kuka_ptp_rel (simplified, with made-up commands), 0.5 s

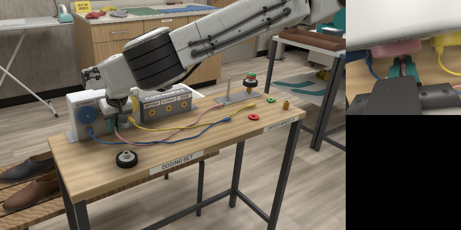R joints -77 70 107 73 -73 -48 -3, 817 292 848, 34 1 -94, 1 -100 0, 14. Torso joints 529. Camera -2 561 1342, 75 -46 -47, -52 -86 1

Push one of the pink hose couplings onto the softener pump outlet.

PTP_REL {A1 1.85, A2 -0.57, A3 -1.21, A4 -2.35, A5 -0.23, A6 0.41, A7 0.66}
GRIP(0.0)
